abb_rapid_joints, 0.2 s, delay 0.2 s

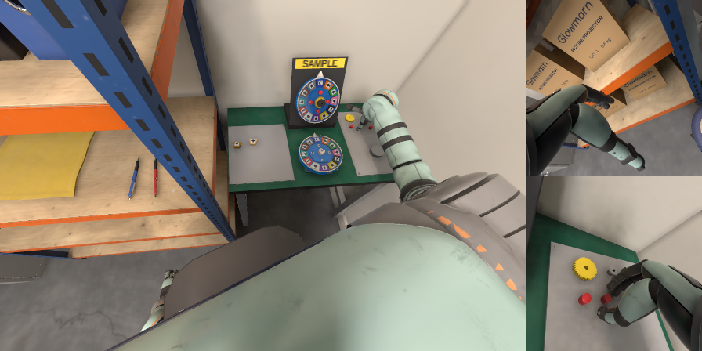R joints 5 42 17 84 37 -86 77, 398 -623 327, 0 0 -100, 43 -90 0, 28, tips 13 20 104, 20 61 105, 5 60 105. L joints -29 16 -20 89 -19 -20 45, 177 243 81, 0 0 -100, -100 0 0, 81, tips 13 10 103, 18 -89 104, 3 -90 105. Torso joints 270. Base. Camera 101 -30 903, 39 -22 -89, -42 -91 4
T_ROB_R: MoveAbsJ [5.3,42.3,16.8,84.2,36.7,-85.9,77.3], vmax, fine, tool0;
T_ROB_R: g_MoveTo 27.6;
T_ROB_R: Set_thumb [12.8,20.3,103.8];
T_ROB_R: Set_index [19.7,61.2,105.4];
T_ROB_R: Set_middle [4.9,59.7,104.8];
T_ROB_L: MoveAbsJ [-29.1,15.7,-20.2,88.6,-19.3,-20.2,44.9], vmax, fine, tool0;
T_ROB_L: g_MoveTo 80.6;
T_ROB_L: Set_thumb [12.7,10.4,103.3];
T_ROB_L: Set_index [17.8,-89.0,104.3];
T_ROB_L: Set_middle [3.4,-89.5,105.2];
Set_torso [269.7];
Set_base [0.0,0.0,0.0];

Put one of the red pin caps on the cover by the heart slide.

T_ROB_R: MoveAbsJ [5.2,42.2,16.6,83.8,36.2,-85.2,77.2], vmax, fine, tool0;
T_ROB_R: g_MoveTo 15.0;
T_ROB_R: Set_thumb [13.3,26.2,103.2];
T_ROB_R: Set_index [19.6,56.2,104.7];
T_ROB_R: Set_middle [4.9,54.6,104.5];
T_ROB_L: Set_thumb [12.8,10.3,103.3];
T_ROB_L: Set_middle [3.4,-89.5,105.3];
